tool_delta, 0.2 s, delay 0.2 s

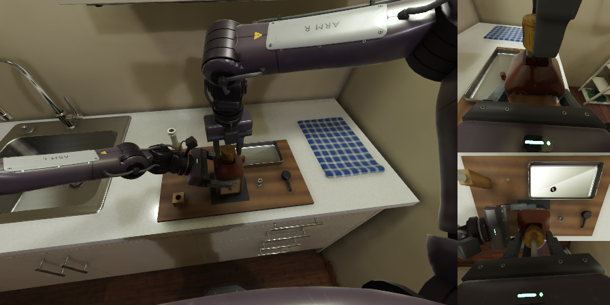R -1 406 346, 0 100 0, 98 0 21, 50. L -9 507 347, 89 45 11, 13 0 -99, 88. Base. Camera 610, 0 76 64, 100 0 0

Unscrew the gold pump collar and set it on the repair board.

R500500501500500509478 L500500500500500500488 B500500500
